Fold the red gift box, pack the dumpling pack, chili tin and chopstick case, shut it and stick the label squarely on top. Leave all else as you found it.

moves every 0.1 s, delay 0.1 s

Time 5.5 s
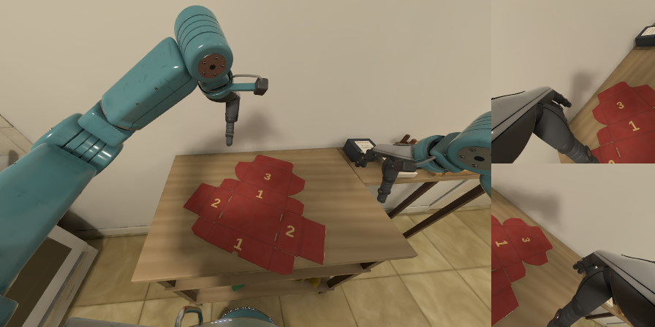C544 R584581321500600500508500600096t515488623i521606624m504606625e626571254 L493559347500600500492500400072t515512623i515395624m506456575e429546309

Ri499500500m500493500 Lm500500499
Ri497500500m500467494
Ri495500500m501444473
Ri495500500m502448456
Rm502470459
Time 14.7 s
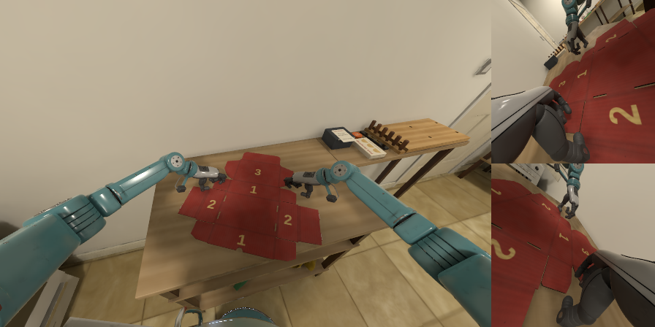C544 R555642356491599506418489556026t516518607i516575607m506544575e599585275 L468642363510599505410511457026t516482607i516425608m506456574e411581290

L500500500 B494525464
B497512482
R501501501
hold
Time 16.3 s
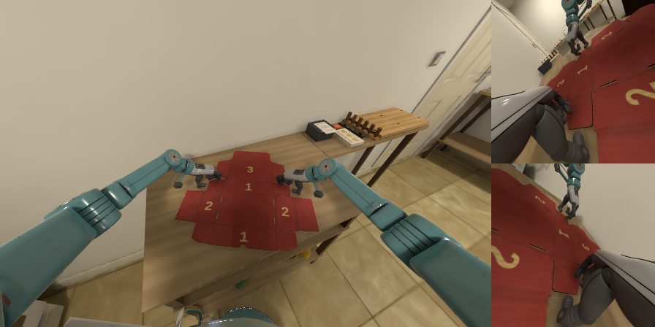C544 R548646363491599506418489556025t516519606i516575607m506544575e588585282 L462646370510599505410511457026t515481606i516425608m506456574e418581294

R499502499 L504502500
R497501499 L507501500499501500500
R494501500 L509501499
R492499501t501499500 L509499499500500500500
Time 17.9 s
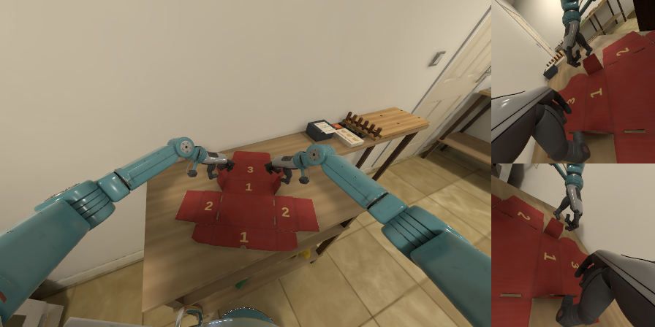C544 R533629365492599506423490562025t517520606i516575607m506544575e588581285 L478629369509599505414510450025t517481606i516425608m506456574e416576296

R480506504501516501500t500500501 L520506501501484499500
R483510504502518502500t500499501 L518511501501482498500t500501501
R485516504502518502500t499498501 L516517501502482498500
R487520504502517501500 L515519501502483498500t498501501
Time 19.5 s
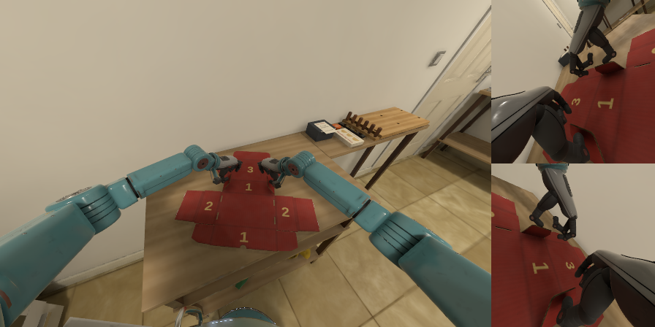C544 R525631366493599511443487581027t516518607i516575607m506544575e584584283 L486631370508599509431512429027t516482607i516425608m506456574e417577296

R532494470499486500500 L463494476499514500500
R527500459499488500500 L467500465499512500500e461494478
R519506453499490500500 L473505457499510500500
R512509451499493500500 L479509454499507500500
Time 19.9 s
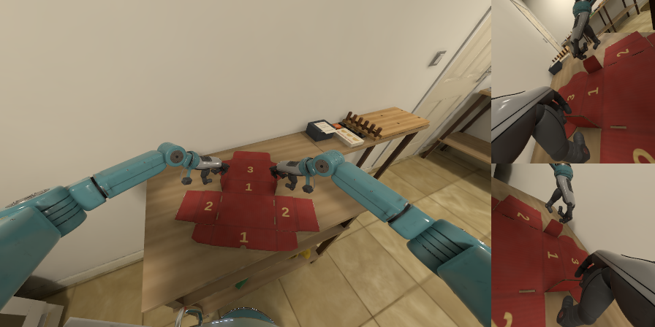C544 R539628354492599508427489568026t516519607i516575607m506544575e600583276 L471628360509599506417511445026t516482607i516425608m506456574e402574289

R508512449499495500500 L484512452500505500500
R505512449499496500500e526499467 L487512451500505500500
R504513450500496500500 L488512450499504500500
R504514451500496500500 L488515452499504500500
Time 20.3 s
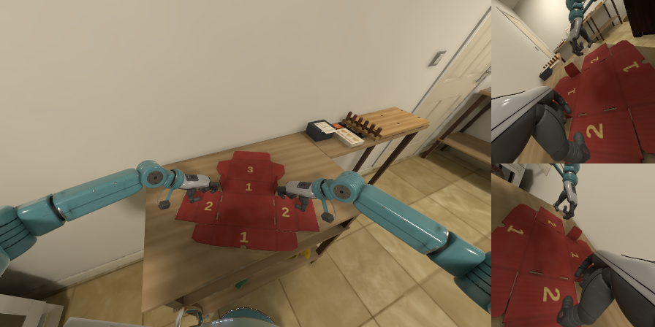C544 R543632333492599507422489561026t516519607i516575607m506544575e613584262 L464632339509599506413511453026t517482607i516425608m506456574e388572277

R502522457499496500500 L490522459499504500500
R501527467499497500500 L493527468
R501520482 L496519482500501500500
L499507494
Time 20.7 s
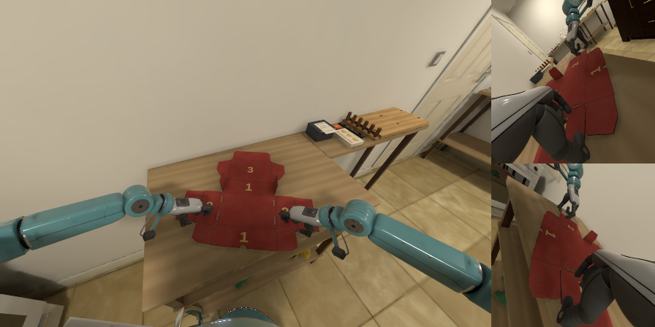C544 R544641315492599506418490557026t516519607i516575607m506544575e619585250 L459641322509599505410511457026t517482607i516425608m506456574e382572267

R500501499 L500501500
R500500500
hold
hold
hold
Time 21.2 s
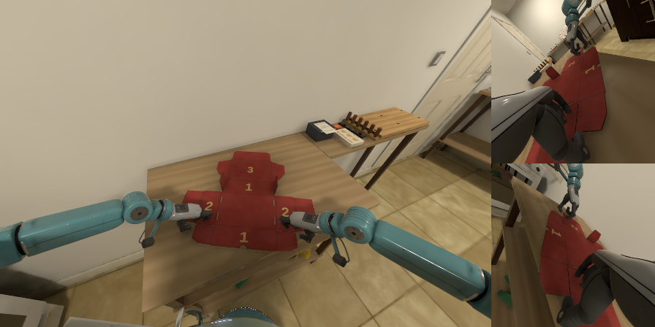C544 R544643313492599506418490557026t516519607i516575607m506544575e619585248 L459643320509599505410511457026t517482607i516425608m506456574e381572266

R500499501 L500499501
hold
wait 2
R498507499 L503507499
R496513499 L505512498
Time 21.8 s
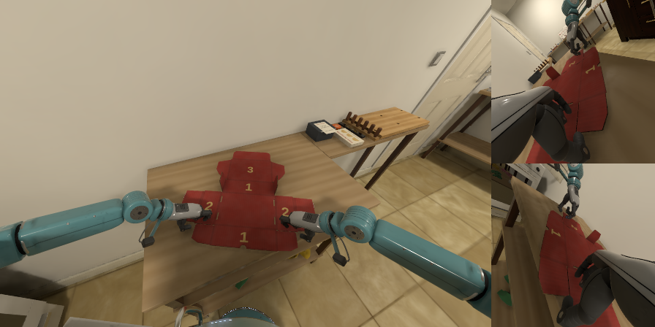C544 R544643313492599506418490557026t516519607i516575607m506544575e619586249 L459643320509599505410511457026t517482607i516425608m506456574e382573266

R494509499 L506509498
R493501500 L507501499
R495494500 L505494499
R495488500 L505488499
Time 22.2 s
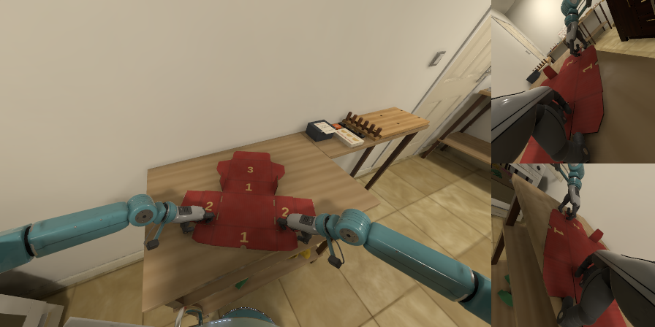C544 R542646313492600506418490557027t515518607i516575607m506544575e618587249 L461646319509599505410510457027t516482607i516425608m506456574e383574266

R493482501500500501500t502501499 L507482500
R490478501t503502498 L510478499t502498499
R486477501 L514477499t502497498
R483479501t504503498 L517479498
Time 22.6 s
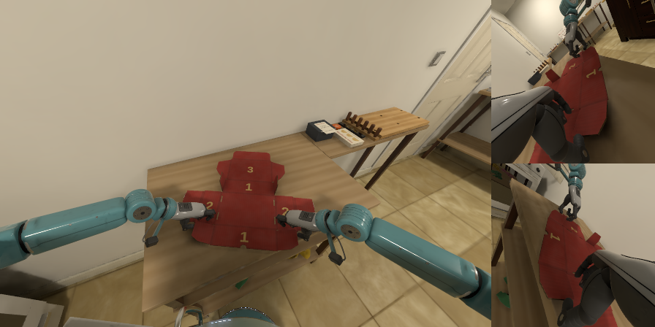C544 R541639313492599506418490556028t514516607i516575607m506544575e618586250 L463639319509599505410510457028t515484608i516425608m506456574e382573267

R480483502500502501500 L520483499500498499500
R478486503500504501500t504502499 L522487499499496499500t502498499e508505510
R478490503500506500500 L522491499499494500500t502498499
R478494503500508500500t503500500 L522494500500493500500
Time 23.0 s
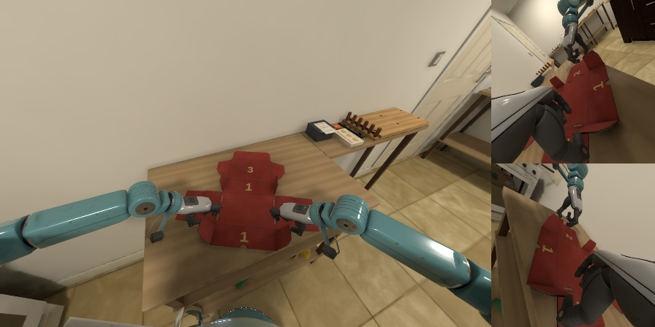C544 R534631314492599506420489558025t517519606i516575607m506544575e615588255 L470631319509599505411510455025t516481606i516425608m506456574e384573270

R479497503500510500500 L521497500500490500500t502500500
R479500503500513500500 L521500500500487499500
R481505504501516501500t500499501 L520504501501484499500
R483509504502518502500t500498501 L517509501502482498500t500501501
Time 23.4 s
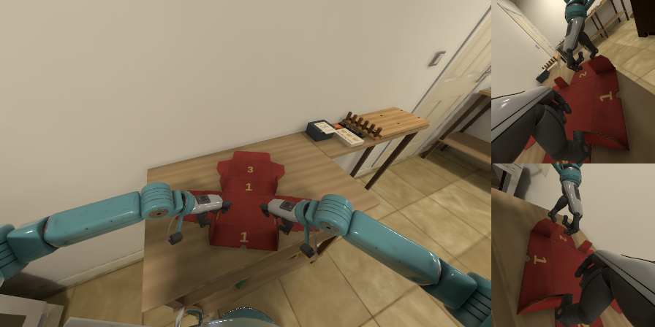C544 R525629315493600507429490570024t519520605i516575607m506544575e606594257 L479629319508599505419510443024t518480605i516425608m506456574e390579272

R486515504502518501500t498498501 L515515501502482498500t500502501
R487519504502517501500t498498501 L514519501502483499500t499502501
R489520503503514501500t498499501 L512520501502485499500t498502501
R492521501503512501500t498499500 L508521500503488499500
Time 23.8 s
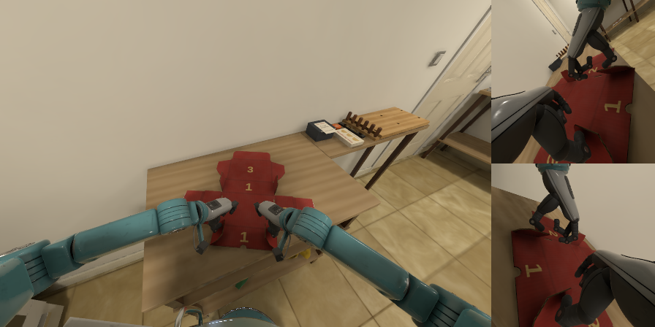C544 R518634317493599511449487585026t518518606i516575607m506544575e595603253 L486634320509599510436513424026t518481606i516425608m506456574e398591269

R496521501503509501500t498499500 L504521500503492499500
R499519500502506501500 L501520500502495498500t499501500
R500512500 L499512501501497499500t499500500
R501502500500499500500 L499501500500500500500
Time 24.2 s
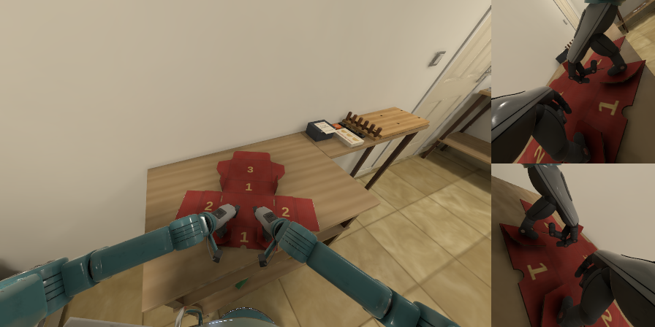C544 R516643318493599516462483591027t516518606i516575607m506544575e589608247 L488643320509599514447517417027t516482607i516425608m506456574e404598264

R503486500499493499500t501500500e513491512 L497486501499507501500
R507469499498487499500t502500500 L492469501498514502500
R517464497497483498500 L483464500497517502500
R526470495496481498500t500501500 L474470499497518503500
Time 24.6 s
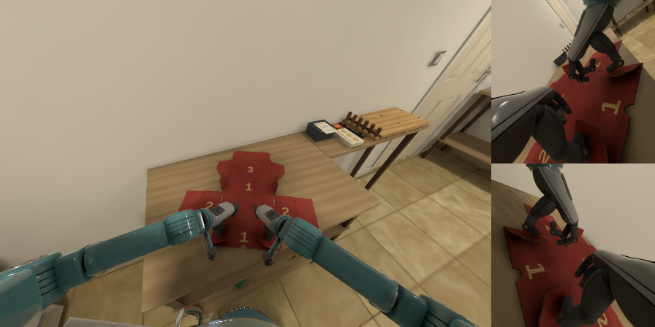C544 R517637317493599514454485587027t516518606i516575607m506544575e593605251 L486637320509599512440515422026t515482607i516425608m506456574e400594267

R534480496497481498500 L466481501498519502500t501500500
R540489498498481499500 L461490504498519501500
R541497502499481500500 L460497509498519501500
R542502508499481500500 L461502515499519500500
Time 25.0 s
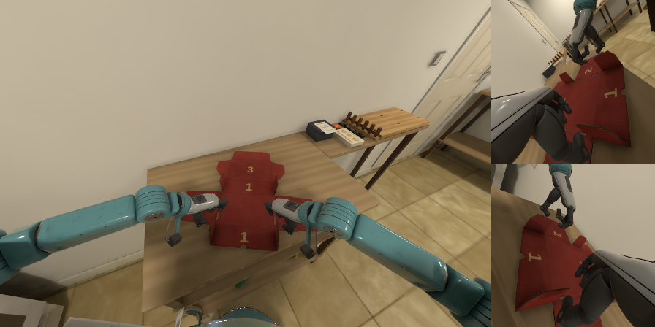C544 R531628315493599508431490571026t516519606i516575607m506544575e611591255 L473628320508599507420510441026t516482607i516425608m506456574e386576269

R543507517499481500500 L461507524500519500500
R544511523500481500500 L460511531500519500500
R545513527500481500500 L461514534499519500500
R543516528500481500500 L463515535500519499500
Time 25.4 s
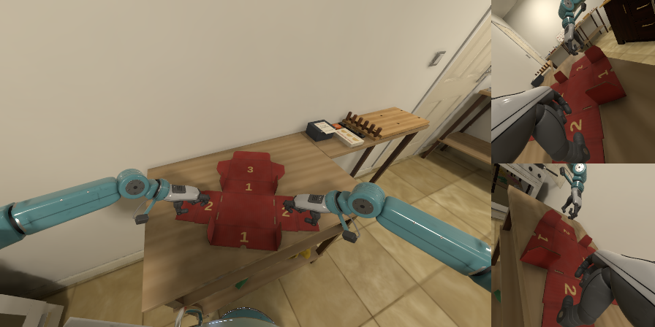C544 R549631322491599505414490550026t516519606i516575607m506544575e621579255 L455631330509600504407509465026t516482607i516425608m506456574e382567270

R536523525500483501500 L468523531500517499500
R529529520500487500500 L474529525501514500500
R517520511500492500500 L485521514501508501500
R506508503
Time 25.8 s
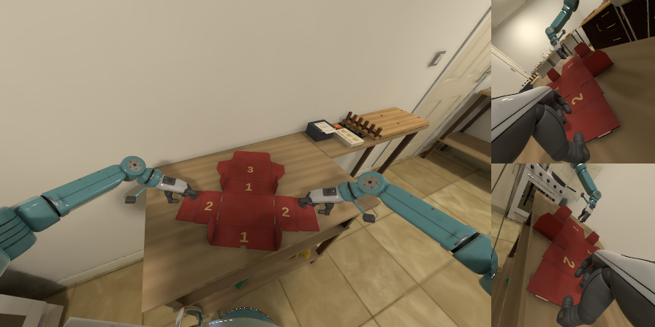C544 R565640332489599503404489528026t516519606i516575607m506544575e616580262 L442640342511599501401511489026t516482607i516425608m506456574e391574279

hold
hold
L500501500
hold
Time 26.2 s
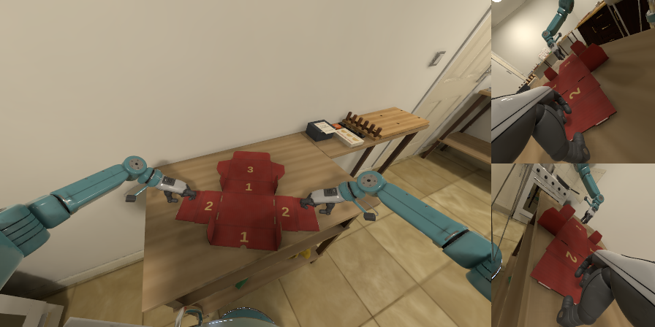C544 R567642334489599502404489525026t516519606i516575607m506544575e614581263 L440642344510599501401510491026t516482607i516425608m506456574e393575280

hold
L500501500
L500501500
hold
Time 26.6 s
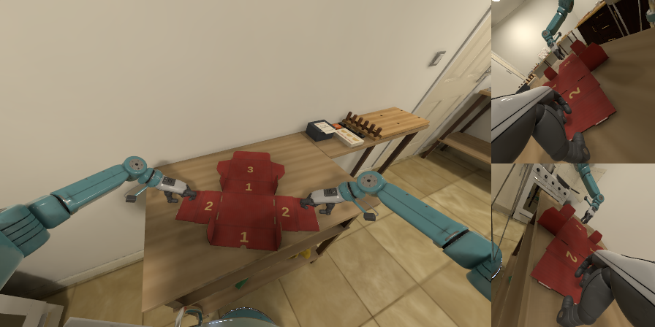C544 R567642333490599502404489525026t516519606i516575607m506544575e615581263 L440642344510599501401510491026t516482607i516425608m506456574e393575280

hold
R499504500 L501504500
R498508501 L502508500
R498509501 L502510500
R498508500 L503508500
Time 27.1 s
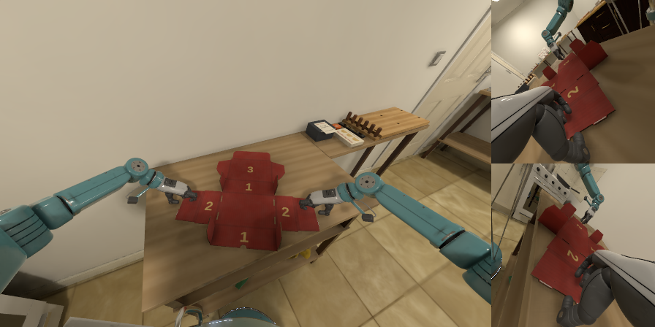C544 R566644334490599502404489525026t516519606i516575607m506544575e614582263 L441644344510599501401510491026t516482607i516425608m506456574e393576280

R494505500 L506504499
R491500501 L509500499
R493493501 L507494499
R496487501 L504488500
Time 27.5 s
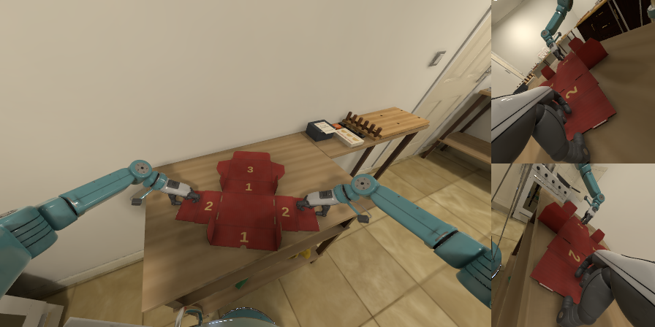C544 R564645334490599502404490525027t516518607i516575607m506544575e612583264 L443646343510600501401510491027t516483607i516425608m506456574e395577280

R495482500 L505482500
R492480500 L508479500t500498499e494489501
R489480501 L511480499e495489502
R487482501t501502499 L513482499t500497498
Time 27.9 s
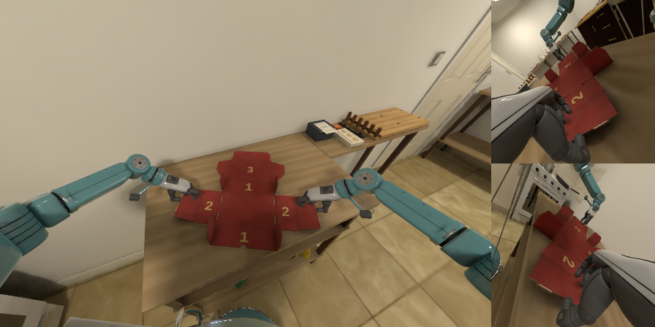C544 R562638334490599502404490525028t516517607i516575607m506544575e614581264 L445638344509600502401510491028t516484607i516425608m506456574e392574280

R485484501 L515484499t500496498
R484486501t501503498 L517486499
R483488501 L517488498
R487492501500500501500 L513492499500500498500
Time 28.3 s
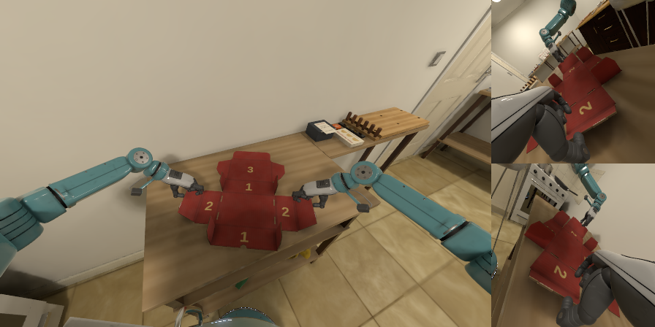C544 R557631335490599503404490525026t516518606i516575607m506544575e614579266 L450631343510600502401510491026t516482606i516425608m506456574e391571281

R511502499501500506500 L489502501500500494500
R535513497503500511500 L466513503500500489500
R536528496504500513500t500499501 L464528503501500486500t500501501
R523539497504500513500 L478539501501500486500t500502501
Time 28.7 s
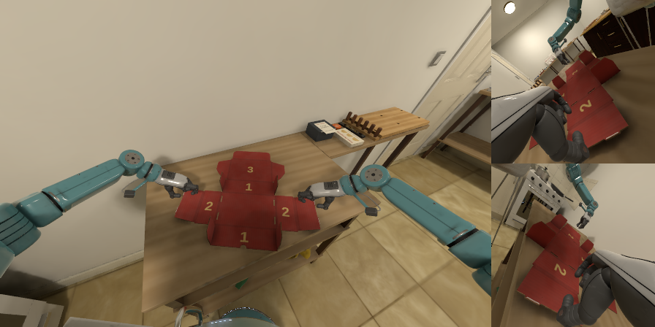C544 R564634334480598505405479525024t517520605i516575607m506544575e616580263 L443634344521598502403521491024t516480605i516425608m506456574e390572279

R510529499502500508500 L490529501501500492500
R503511500 L497511501
hold
L500500499500500500500
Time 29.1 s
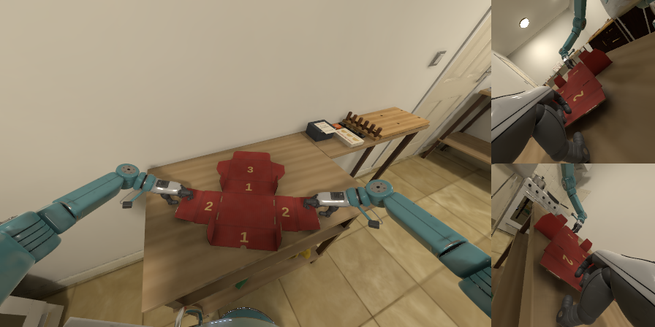C544 R567643333470595508408469524026t517519606i516575607m506544575e613586260 L440643344531595503405531491026t516482606i516425608m506456574e395579279

hold
hold
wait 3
L500499500
hold
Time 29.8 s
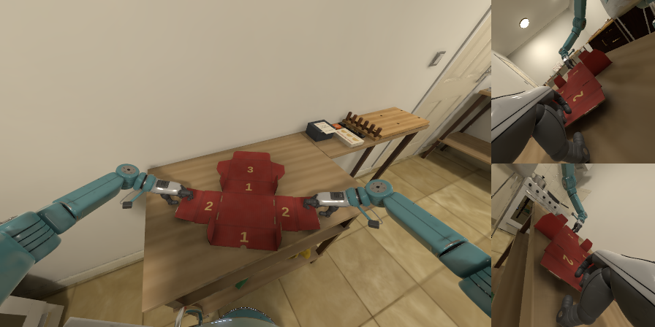C544 R567643333470595508408469524026t517519606i516575607m506544575e613586260 L440643344531595503405531491026t516482606i516425608m506456574e395580279

hold
hold
R486501501 L515501498
R473500502 L528500497e500501500
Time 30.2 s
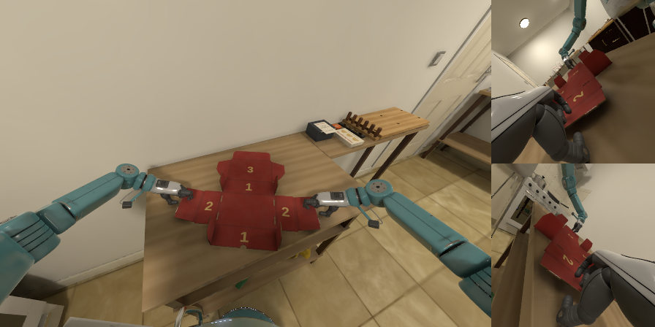C544 R567643334470595508408469524026t517519606i516575607m506544575e613586260 L440643344531595503405531491026t516482606i516425608m506456574e395579279

R474486502e501497503 L526487497
R482470502e509489502 L517470499
R483464501 L517464498
R479466501t500499500 L521466497
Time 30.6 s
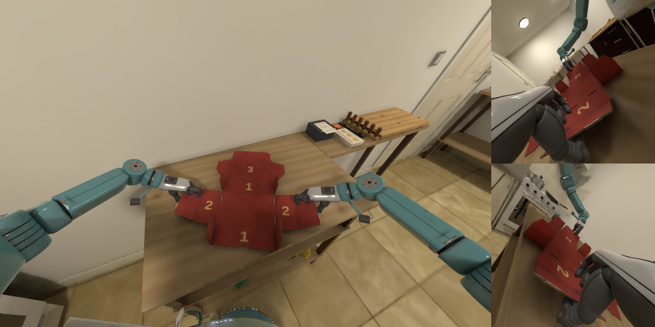C544 R557635334471595508408470524026t517519606i516575607m506544575e613584261 L450635343530595503405531491026t516482607i516425608m506456574e393577278

R474470503 L526470498
R471474503t499500500 L530473498
R467477503 L533477498
R464482503 L535482497t500499500
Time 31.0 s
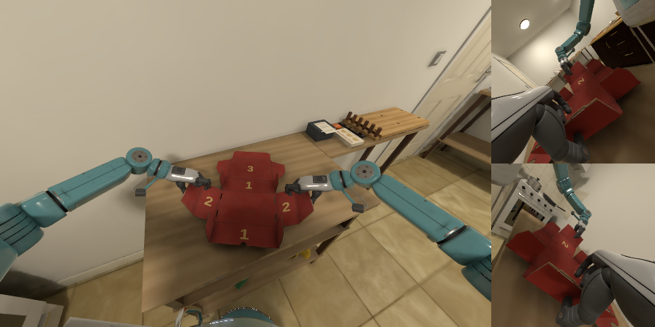C544 R545623335471595508408470524027t516518607i516575607m506544575e614581264 L462622342530595503405531491027t516482607i516425608m506456574e391573279

R462486503 L538487497e510497512
R467491503 L533491497
R497499500t501501499m500499499 L503499499
R530507498 L471507502t501498499
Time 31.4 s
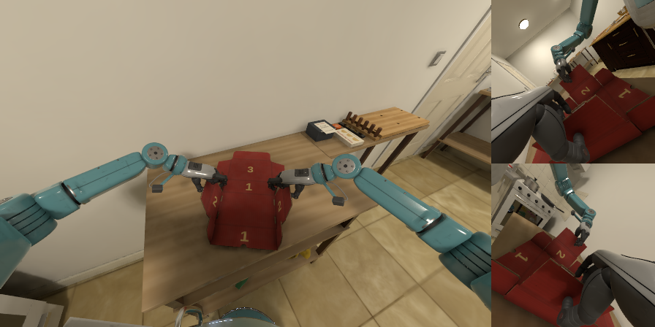C544 R532617336471595507408470523027t515517607i516575607m506544575e608581271 L476617341530595503405531492027t516483607i516425608m506456575e395572284

R545512496e519496482 L455512504
R546511496 L454511504
R541499497500500498500 L458499504500500502500
R534483497499500496500 L466483503500500505500t500501500
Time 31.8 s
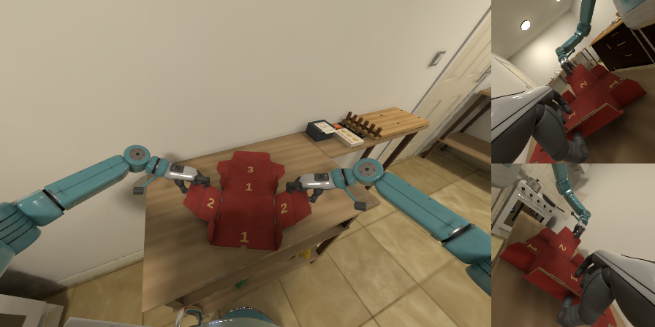C544 R550621335470595508408469524026t516518606i516575607m506543574e614580264 L457621342531595503405531491025t516481606i516425608m506456575e390572279

R518467498498500492500 L483466502499500509500
R502460500497500489500 L498460500498500511500e494474508
R497473501497500492500 L503473500499500508500
R498490501 L501490500
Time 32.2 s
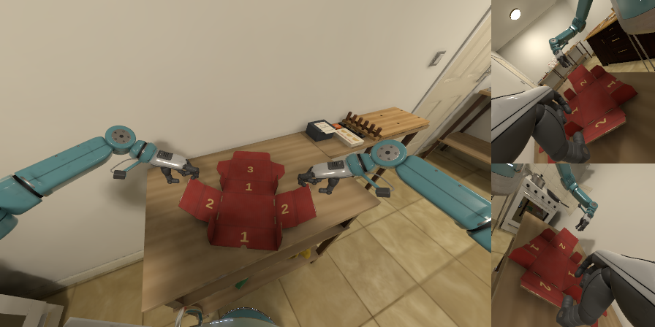C544 R556608334482598505405481524026t516518606i516575607m506543574e619572265 L451608343519598502402519491026t517482606i516425608m506456574e386564280

hold
L500500500500500500500
hold
Lt500502504i500497506m500500504
Lt503508512i500487514m499498520
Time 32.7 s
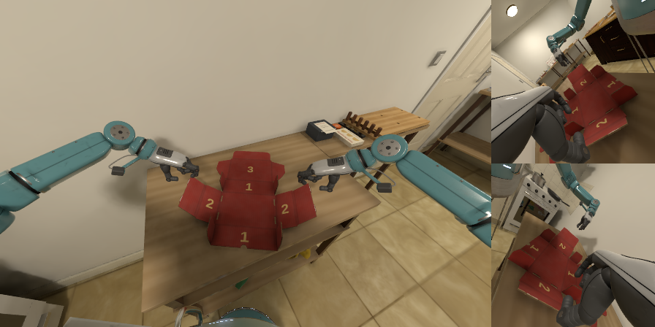C544 R556607334483598504405483525026t516518606i516575607m506543574e619570266 L451607343517599502402517491026t517482606i516425608m506456575e386562280

Lt500519517i502476516m498477542
Lt497526513i504475510m498445545
Lt498521506i505484503m499446530
Lt499513500i504494500m500458510
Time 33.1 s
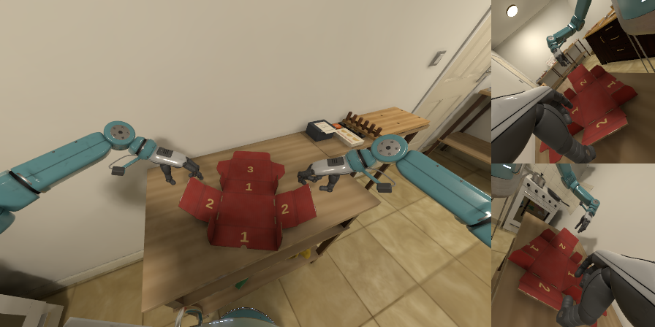C544 R556607334483598504405482525026t516518606i516575607m506543574e619570266 L451607343517598502402517491078t516504624i519397625m504424622e386562280

Lt500505499i502499500m500481500
hold
hold
Rt500498504i500503505m500500504
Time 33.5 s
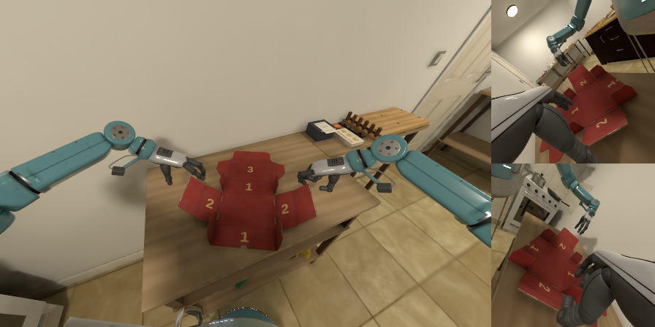C544 R556607334483598504405482525026t516518606i516575607m506543574e619570266 L451607343517598502402517491096t516512623i521395624m504395625e386562280

Rt503492512i500512514m499504520 Lm500499500
Rt500482517i502523517m498524542
Rt499474513i504524511m498547545
Rt498477506i505514504m499559531
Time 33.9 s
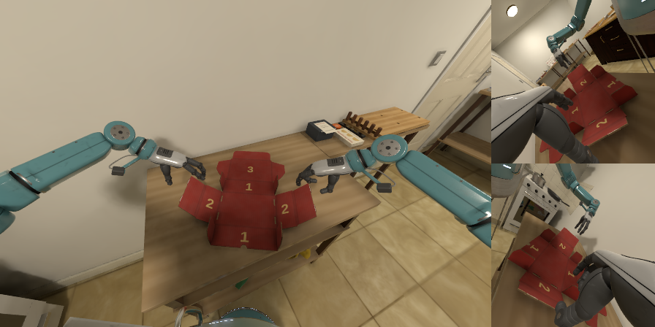C544 R556607334483598504405482525052t518507621i517594624m505553605e619570266 L451607343517598502402517491096t515512623i521395624m504394625e386562280

Rt499487501i504507500m500539511
Rt499494499i502503499m500522501
Rm500508499
R498500499500500499500t499503501i500498501m500498500 L501500501t500498501i500502501m500503500
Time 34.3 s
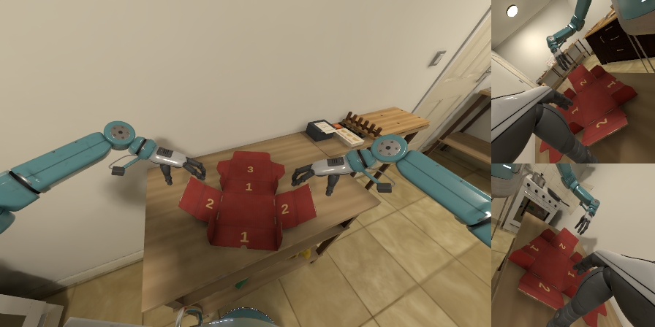C544 R556607334483598504405482525096t516488623i521602625m504604625e619570266 L451607343517598502402517491096t515512623i521395624m504394625e386562280

R481497498499497496500t499509501i500494500m500489500 L511499508500502502500t500493501i500508501m500508500
R460495498499493492500t500512501i500491500m500488500 L523497517500504505500t500489501i500511501m500512500
R449496498498491490500t500512501i500490500m500488500 L528497523500505507500t500487501i500513500m500512500
R448499498498492490500t500511500i500490500m500488500e468495533 L529497524500505507500t500489501i500511500m500512500
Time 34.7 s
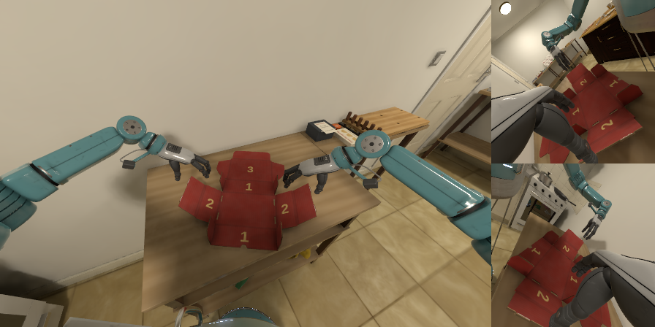C544 R545606333491600502402491518081t515498625i521594626m504594625e615570272 L457606347513599501401513494087t515505624i521404626m504403625e391562285

R450506498499494493500t500511500i500490500m500495500e467498529 L529499522500504506500i500511500m500512500
R452514500500496495500t500504500i500497500m500495500e466504523 L528501521501504505500i500512500m500512500
R455521502500497497500t500504500i500497500m500497500e466509518 L527507520501505505500t499499498i500511500m500512500
R457525503500498499500i500500499m500498500e466510514 L525511519501505505500t499494499i500512500m500512500
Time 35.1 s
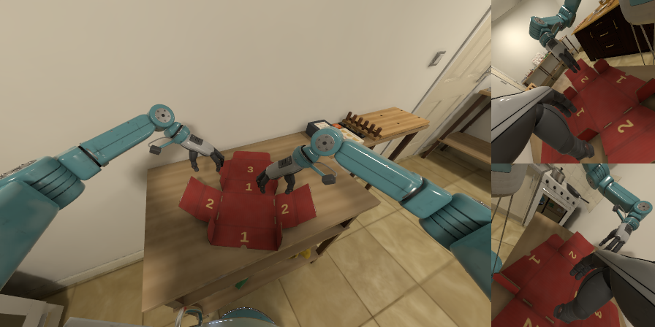C544 R522611333502600500400502510063t515508625i521586626m504585625e597571286 L470607358503600500400503503061t515496625i521420626m504419625e411561300

R462532502500498500500t500512499i500493499m500496499 L519520514502504503500t500492499i500510500m500511500
R469537501t500502500i500499500m500499500 L512526509503502501500t500490500i500506500m500505500
R480544500t500508499i500494500m500497499 L506529505502501500500t500489500i500504500m500504500
R491547501t500496500i500502500m500501500 L504527503501501500500t500488500
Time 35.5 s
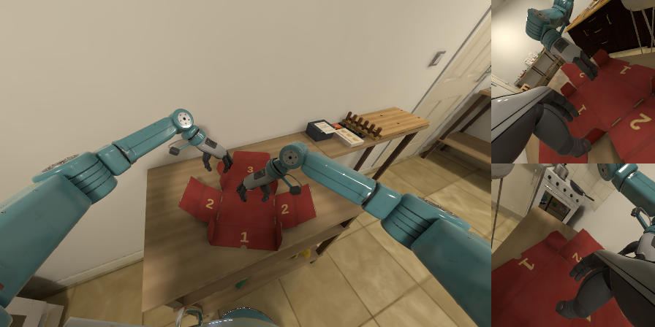C544 R509624334502600499400502508053t515514624i521582625m504582625e587576288 L476616362500600502400500507043t515487625i521429626m504429625e420563304

R498541500 L503525502t500499500i500503500
R500531500 L502523502t501490498i500508498m500505499
R500522500 L500522501501500500500t500497500i500499500m500501500
R500515500500500499500 L500521501t500491499i500503499m500502500
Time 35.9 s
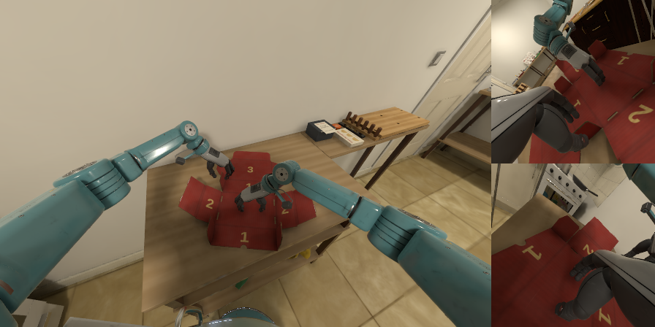C544 R508641334502600499400502508057t515511624i521583625m504583625e581583286 L477626363501600503400500507029t515478624i521435625m504432625e425567303

R501509500 L500513501t500499501i500495501m500498501
Rm500502501
Lm500498500
R503508500500500498500i500503501 Lt500498500i500502500m500503500
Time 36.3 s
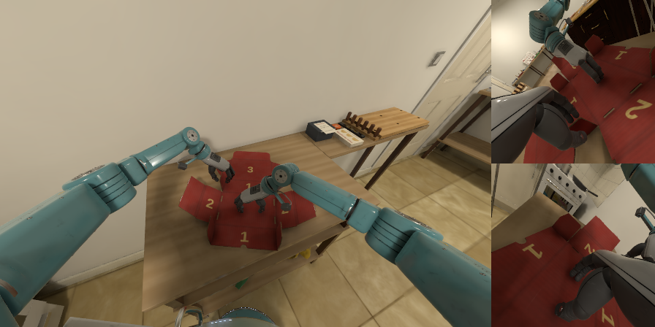C544 R507642334501600500400501508056t515511624i521581625m504582624e580584285 L477631364501600504400500507029t515475625i521431625m504431626e427569304

Rt500499500m499503501 Lt500494500i500505500m500506500
Ri500504501 L500501501i500506500m500505500
Rm499503501 Lt500497499i500502499m500501499
Rm500503501 Lt501489497i500507498m500504498
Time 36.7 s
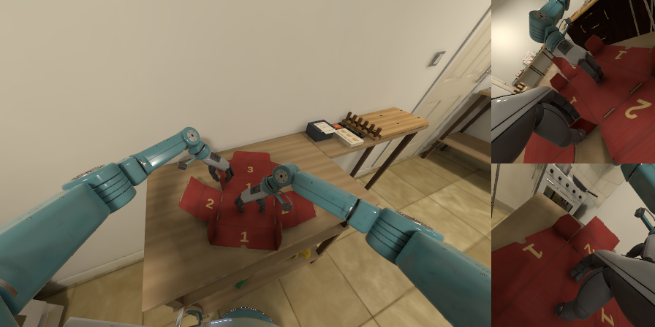C544 R507641334500600500400500507056t515511624i521582625m504582625e581584285 L477631364500600504400500507019t515470625i521436626m504436626e427569303

Rm500503501 Lt500497499i500502499m500502499
Ri499504500 Lt500490497i500507498m500504499
Rt499499500m500503501 Lt501485495i499510497m500505499
Ri499505500 Lt501484494i499511497m500505498
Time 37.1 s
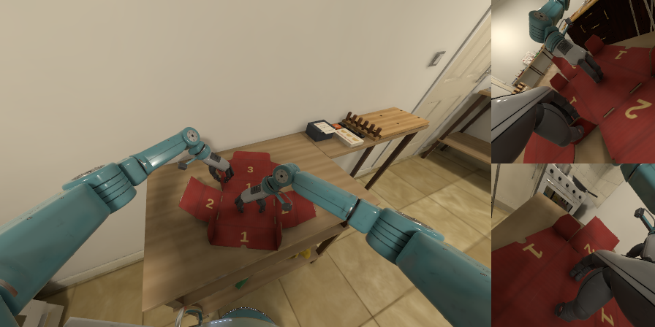C544 R507641334500600500400500507057t515510624i522582625m504583625e581584285 L477631364500600504400500507007t516463622i521441623m504439624e427570303

Rm500504501 Lt502483493i499511496m500506498
Ri499505501 L500500501501500500500t502483492i499513495m500505498
Ri499505501 L499499498507500500500
Ri499505501 L498499493515500499500t502482492i500515494m501506498e460505486
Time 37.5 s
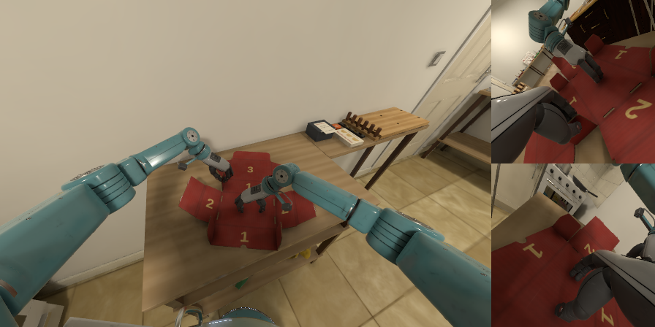C544 R507641334500600500400500507058t515510624i521583626m504584625e581584285 L477631363500600508400500507000t516456621i520444623m504443623e424570302

Ri499505500 L498498490518500498500i500516494m501507498
Rm500501501 L499499487519500498500t503481491i500516493
L499500485517500498500t503480491i499516493m500507498
Rt501501500 L499501482515501499500
